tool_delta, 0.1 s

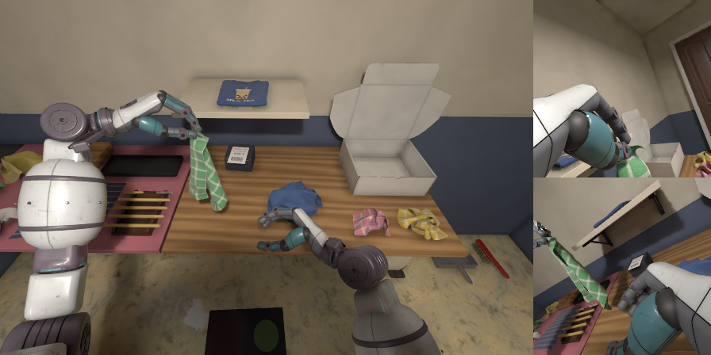R -4 545 367, -92 40 5, 5 -2 100, 52, tips 22 22 153, 30 94 154, 6 95 155. L -189 328 525, 76 63 14, -52 72 -45, 0, tips 23 -52 153, 30 -71 154, 6 -62 155. Base. Head 0 43. Camera 1504, 0 68 73, 100 0 0

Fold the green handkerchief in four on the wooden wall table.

R501515505495506500496t500502500i500497500m500496500 L499497498504489490500t500486495i500508497m501505497 B500500500 E499500
